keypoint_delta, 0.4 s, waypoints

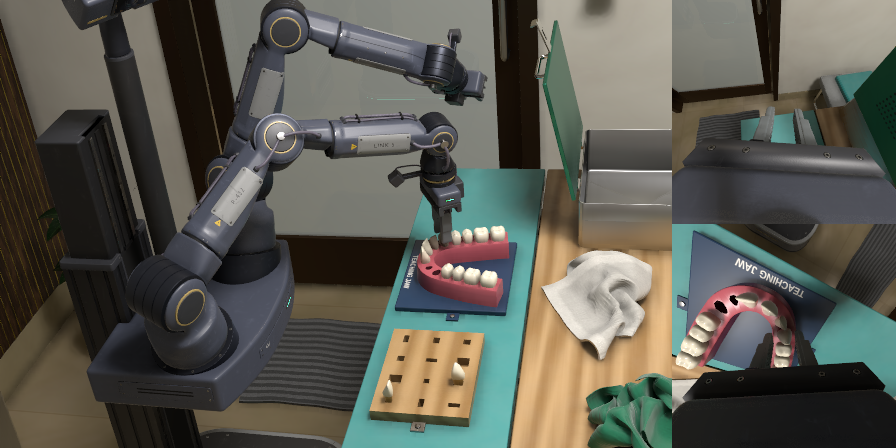R 79 1116 1739, -1 100 1, -27 -1 96, 31. L 179 958 2031, 35 64 68, 89 0 -45, 27. Base. Camera 1195, -6 52 85, 99 12 0

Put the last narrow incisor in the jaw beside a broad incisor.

R495460445484498485464498487 L500500500 B500500500
